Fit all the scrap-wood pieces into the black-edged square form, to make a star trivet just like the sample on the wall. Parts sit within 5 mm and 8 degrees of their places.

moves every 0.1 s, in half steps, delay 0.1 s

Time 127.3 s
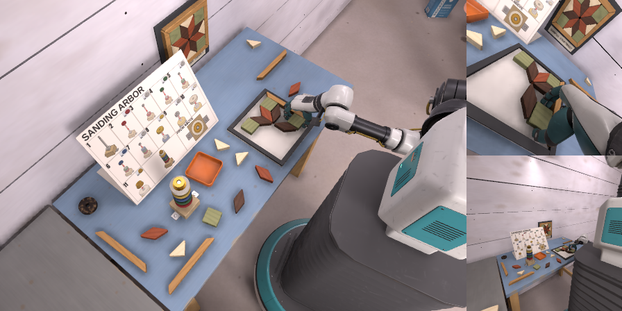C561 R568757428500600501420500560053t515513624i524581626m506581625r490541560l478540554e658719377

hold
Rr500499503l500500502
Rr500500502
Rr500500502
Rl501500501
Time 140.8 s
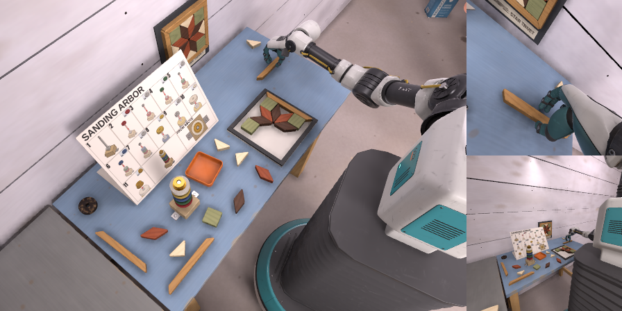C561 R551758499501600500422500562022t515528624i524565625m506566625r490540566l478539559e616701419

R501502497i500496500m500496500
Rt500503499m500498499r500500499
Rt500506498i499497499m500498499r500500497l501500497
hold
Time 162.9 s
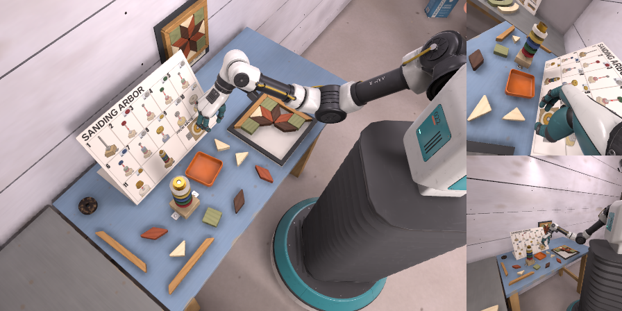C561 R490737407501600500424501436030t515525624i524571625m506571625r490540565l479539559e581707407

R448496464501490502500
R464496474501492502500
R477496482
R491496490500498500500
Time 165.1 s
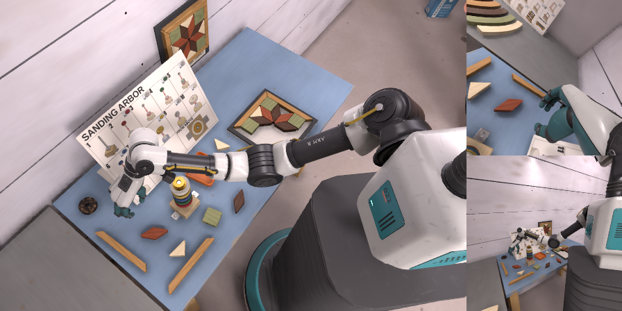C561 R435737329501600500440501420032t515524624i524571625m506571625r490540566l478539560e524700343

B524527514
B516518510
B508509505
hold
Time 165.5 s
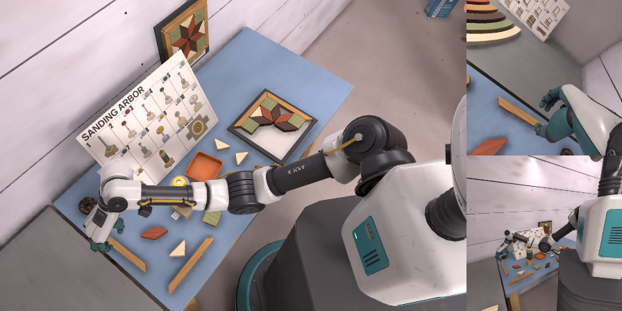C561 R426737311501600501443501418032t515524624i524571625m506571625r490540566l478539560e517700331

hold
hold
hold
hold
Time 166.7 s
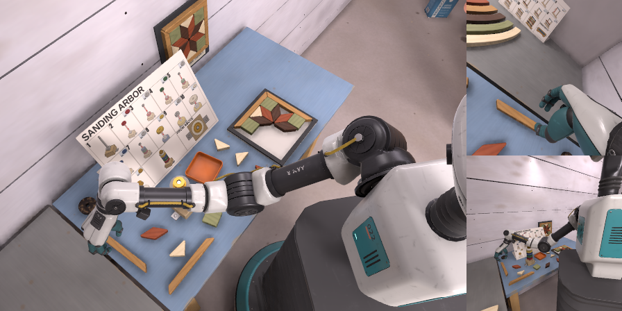C561 R427738311500600500443500418032t515524624i524571625m506571625r490540566l478539560e516700331

R508528493500498500500
R505540496
R504548499
R503546497
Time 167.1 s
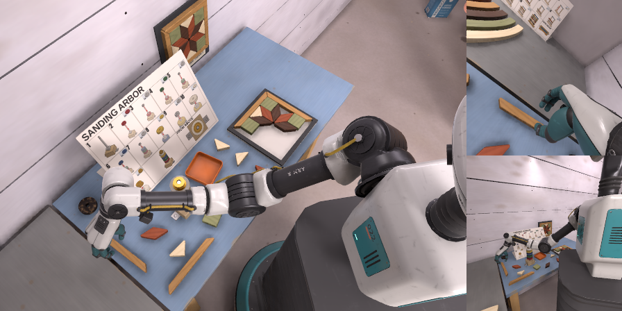C561 R427745310501600500444500417032t515524624i524571625m506571625r490540566l478539560e517700330

R503534497
R503522497
R502508499
R502502499
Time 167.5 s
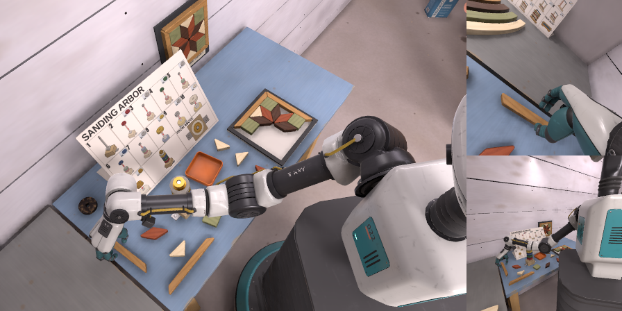C561 R427751310501600500444500417032t515524624i524571625m506571625r490540566l478539560e517701330

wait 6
R504496499
hold
R506496498
hold
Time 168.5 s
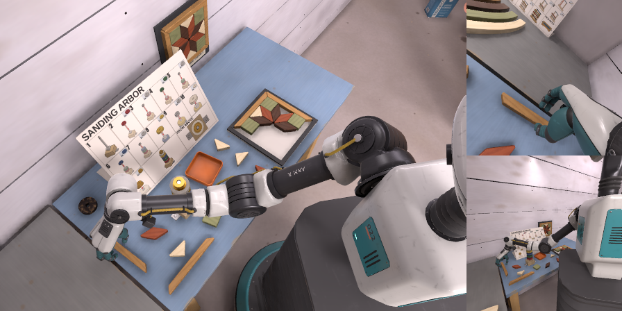C561 R427751310500600500444500417032t515524624i524571625m506571625r490540566l478539560e518701330

hold
hold
R501506497
R501518497t500504500i500496500m500496500
R501526497
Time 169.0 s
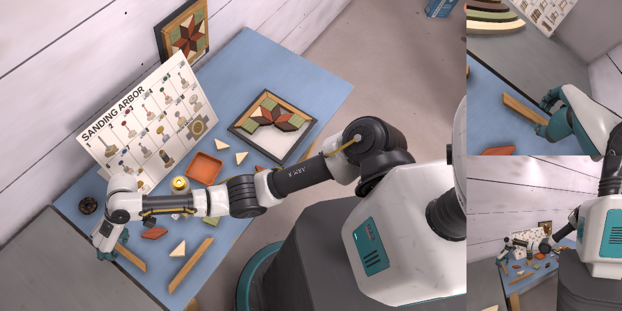C561 R428753310501600500444500417031t515524624i524570625m506570625r490540566l478539560e518701330

R501526497t500504500i500496500m500496500
R503520497t500504500i500496500m500496500
R504512499t500504500i500496500m500496500
Ri500496500m500496500
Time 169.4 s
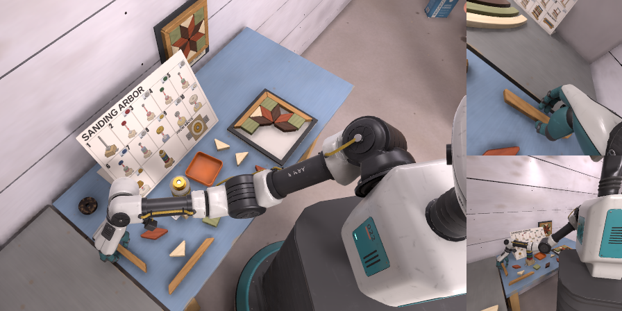C561 R427758310501600500444500417020t515529624i524565625m506565625r490540566l478539560e517701330

Rt500503499i499499500m500499500l500500499
R502498499t500506498i499498499m500498499r500500497l501500497
hold
Rt500506499i500497499m500497499r500500497l501500497
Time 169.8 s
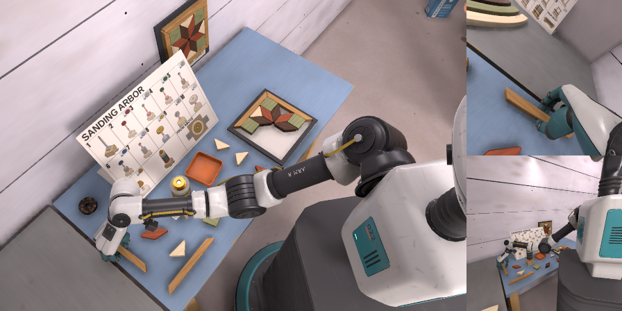C561 R428759310501600500444500417016t515532624i523563625m506563625r490540564l479539558e517701330

Rr500500497l500500498
Rl500500498
Rr500500497l500501498
Rr500501498l500501498
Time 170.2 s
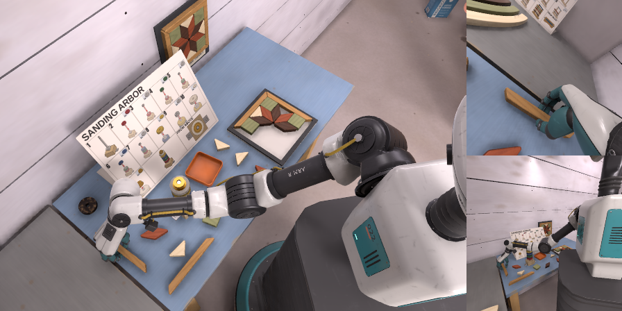C561 R428759310500600500444500417016t515532624i524563625m506563625r490540560l479540554e517701330

hold
R502494499
R502484499r499501499l500501499
R502470499
R504452499
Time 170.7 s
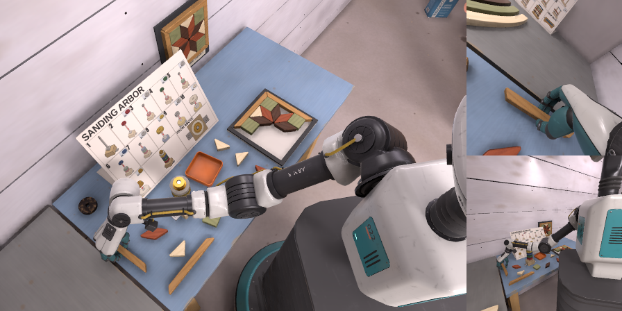C561 R427757310500600500444500417016t515532624i524563625m506563625r490541558l478541553e518701330

R510440497500498500500
R520428496500494500500
R532424496500490500500
R549426497500484500500m500496499r500501499
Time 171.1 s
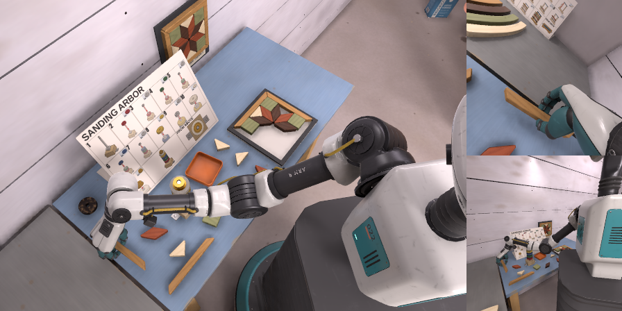C561 R430745310500600500446500416016t515532624i524563625m506563625r490541558l478541553e520703330

R563432499499478498500
R577440503499472498500
R587448503499468498500
R599458506499464498500
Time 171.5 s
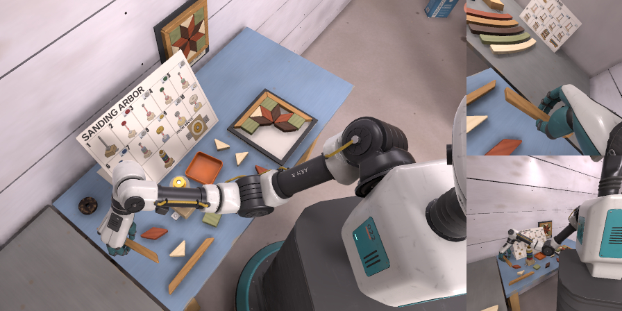C561 R442733310500600500460500409016t515532624i524563625m507563625r490542557l478541552e526708334

R605468512501460497500
R605480521501458497500
R602488524499458498500
R600494529499460498500
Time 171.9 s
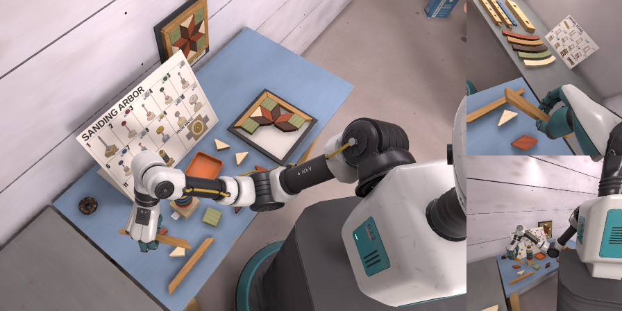C561 R463727313500600501485501401016t515532624i524563625m507563625r490542557l478541552e535714342

R601496535499458498500
R599498540499458498500
R594498545499458498500
R592500552499458496500
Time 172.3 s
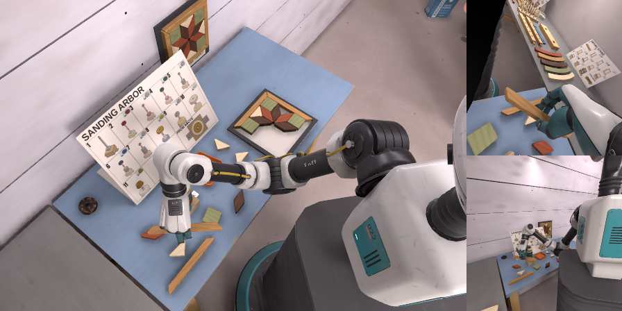C561 R482727320499600501513501401016t515532624i524563625m507563625r490542557l478541552e545716359

R589502555499458496500
R587510562499458498500
R584516565499460498500
R581528568499460498500
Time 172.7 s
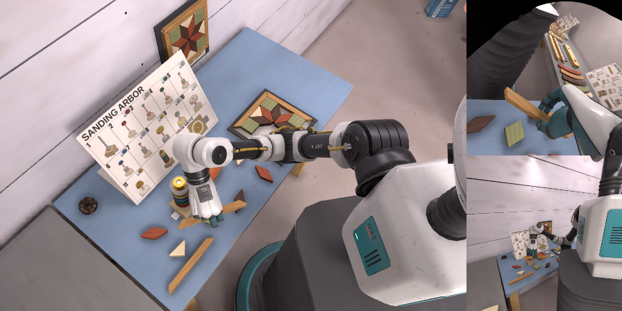C561 R500729332499600501541501409016t515532624i524563625m507563625r490542557l478541552e556707383

R572538567499464498500
R556550557499470498500
R543554547499478498500
R526550527499486498500
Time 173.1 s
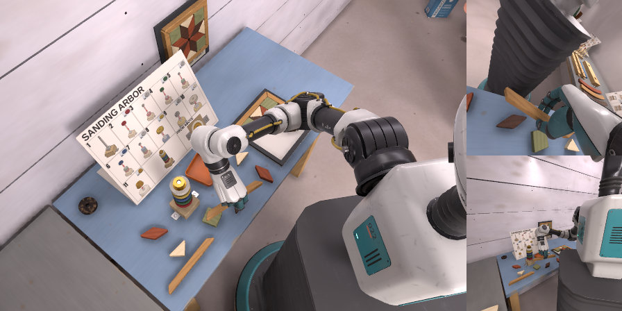C561 R513737345500600500561500421016t515532624i524563625m507563625r490542557l478541552e566696397

R513540515500492500500
R505522503
hold
R499498498
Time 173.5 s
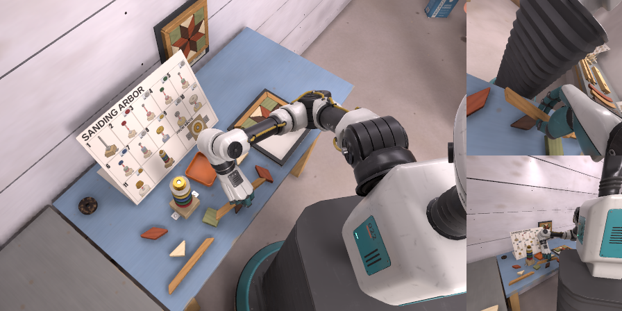C561 R516744348500600500565500424016t515532624i524563625m507563625r490542557l478541552e569698396

hold
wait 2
Rt501506498i500498500m499496498
R497498497
hold
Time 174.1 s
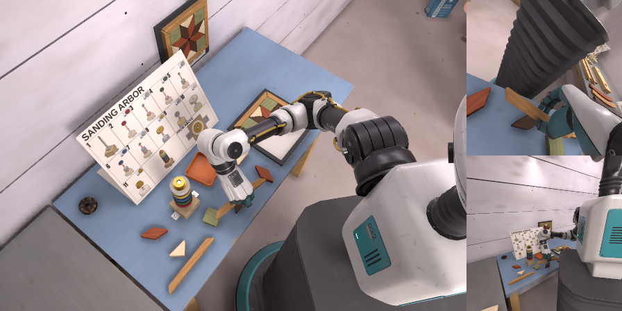C561 R516744348500600500565500424016t516532624i524563625m506562625r490542557l478541552e569698396

hold
hold
hold
B498499501
B494496502
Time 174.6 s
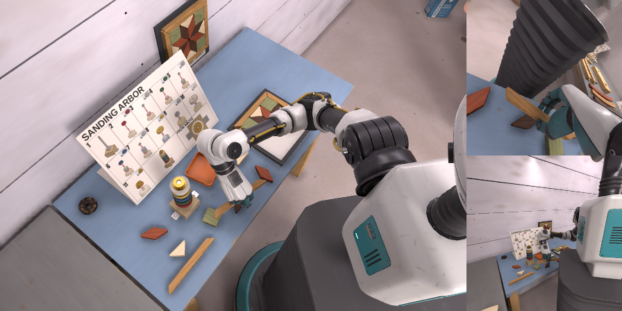C561 R515745348500600500565500424016t516532624i524563625m506562625r490542557l478541552e569699396

B490493503
R503498501 B486490504
B482487506
B479484507
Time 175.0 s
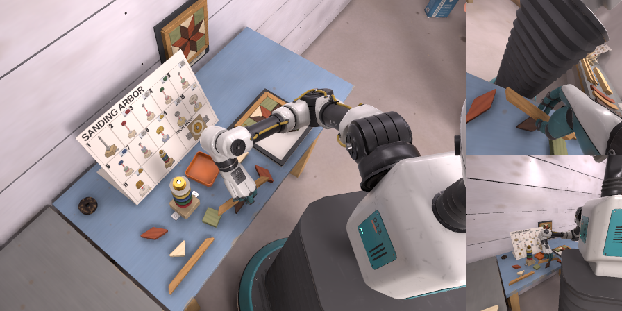C561 R519745352500600500566500425016t516532624i524563625m506562625r490542557l478541552e572699400

B475481508
B472479510
B469478511
B467476511
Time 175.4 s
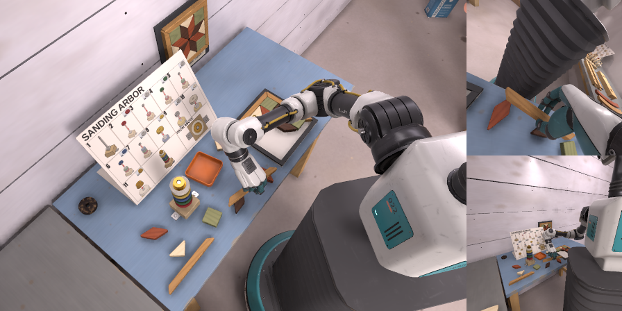C561 R528745361500600500568500427016t516532624i524563625m506562625r490542557l478541552e579699411

B465474511
B463473512
B462472513
Rt499506499m500497499 B461471513
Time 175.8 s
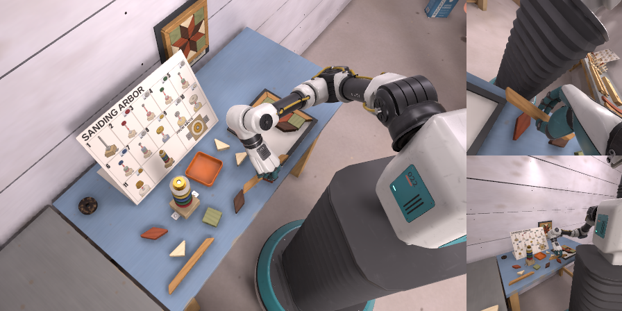C561 R539745373500600500571500429016t516532624i524563625m506562625r490542557l478541552e589699425

B462472513
B462472513
B462472513
B462473513
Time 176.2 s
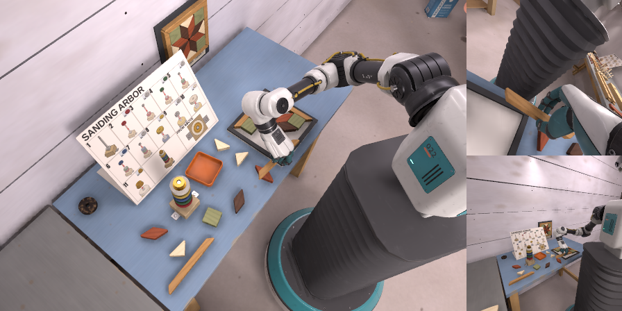C561 R550745387500600500573500432016t515532624i524563625m506562625r490542557l478541552e597699440

B463473512
B465474511
B468476511
B470478510
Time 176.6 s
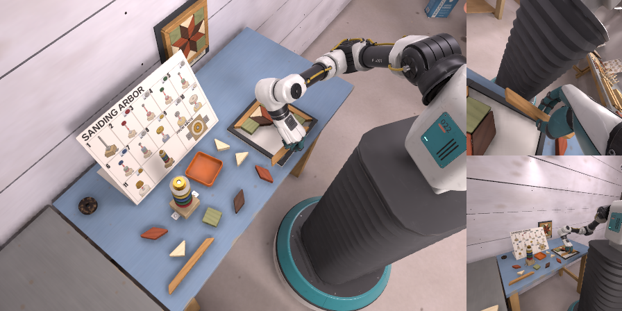C561 R560745399500600500576500435016t515532624i524563625m506562625r490542557l478541552e605699454

B474481509
B476483508
B480485507
B484488505
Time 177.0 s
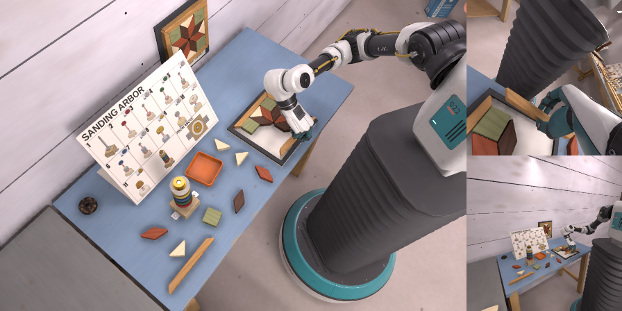C561 R566744408500600500577500437016t515532624i524563625m506562625r490542557l478541552e610699463

B488491504
B491494503
hold
hold
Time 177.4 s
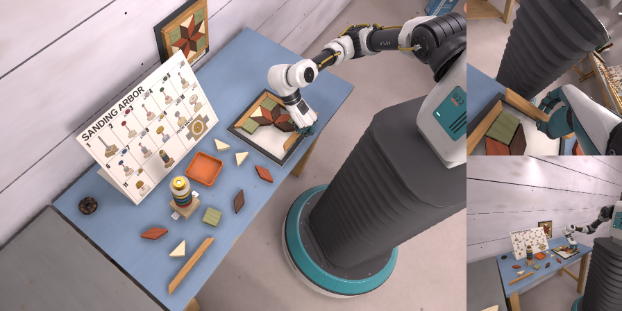C561 R569745411500600500578500437016t515532624i524563625m506562625r490542557l478541552e612699467

hold
hold
hold
R500498500
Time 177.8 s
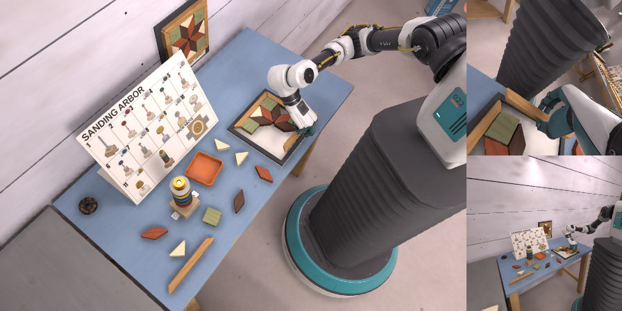C561 R568745411500600500578500437016t515532624i524563625m506562625r490542557l478541552e612699467

R497506497500498500500
R491514492
R489518491500496500500
R487516492
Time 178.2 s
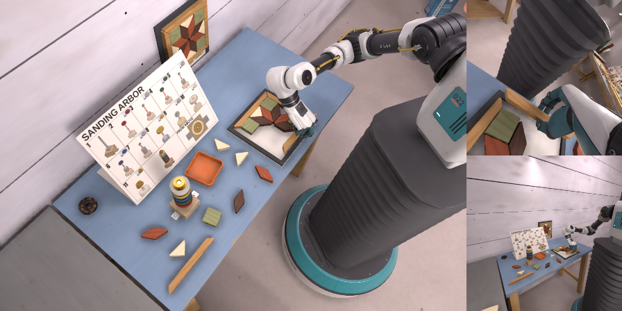C561 R567747410500600500579500438016t515532624i524563625m506562625r490542557l478541552e612704462

hold
R497502497
R499500498501498502500
hold
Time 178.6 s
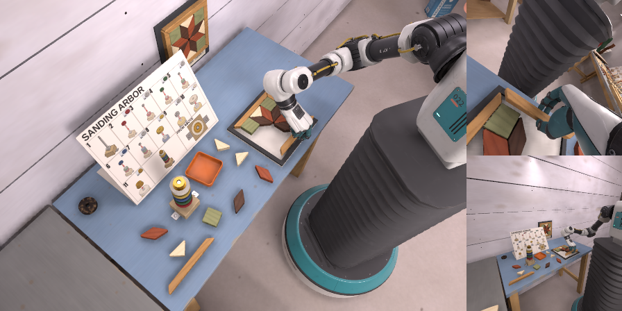C561 R566749410500600500579500439016t515532624i524563625m506562625r490542557l478541552e613706459

hold
hold
R503502501502500499500
R505508503504498499500
R505512503
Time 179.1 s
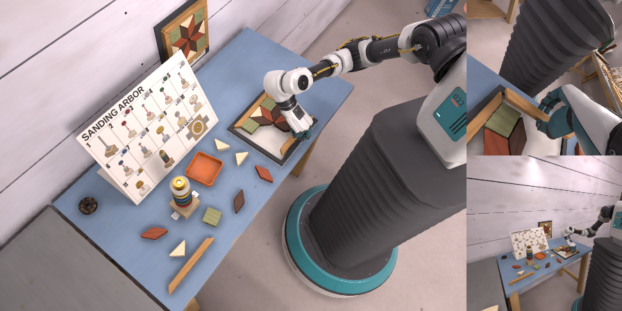C561 R566750410500600501580501440016t515532624i524563625m506562625r490542557l478541552e613707458

R504512499
R501512497
R499510498
R499514498
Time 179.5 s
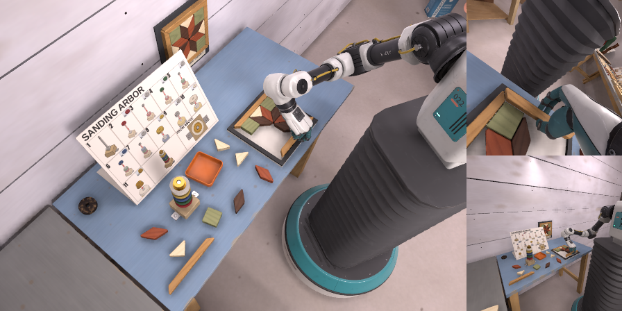C561 R566753410500600502580501440016t515532624i524563625m506562625r490542557l478541552e614709456

R501518497t500504499m500498499
R501514497t500501500i500499500m500499500
Rt500499500i500501500m500501500
Rt500497500i500503500m500503500
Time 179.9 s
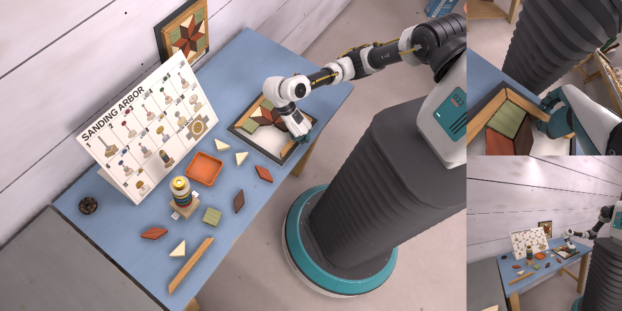C561 R566756410500600502580501440018t515530625i524563625m506563625r490542557l478541552e615711454

Rt500497500i500504500m500503500
Ri500502500
Rr500500502l500500502
Rt500499500r500500504
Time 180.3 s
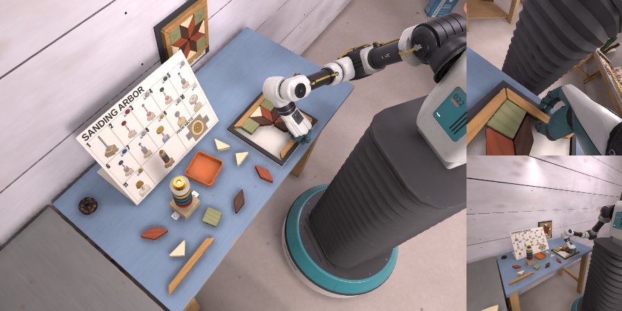C561 R566756410500600502580501440023t515528625i524566625m506566625r490542558l478541553e615711454

Rm500501500r500499503l501498504
Rr500500502l500499503
Rr500500502
Rr500500502l500500502
Rr500500502
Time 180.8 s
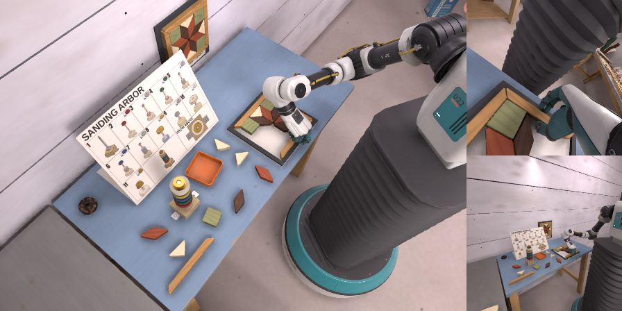C561 R566756410500600502580501440024t515527625i524566625m506567625r490542563l478540558e615711454

Rr500500502
R501492497l501500501
R501478497
R496464493500502500500t500488500i500512500m500511500r500499501
R487454485500506500500t500481500i500519500m500518500l500499501
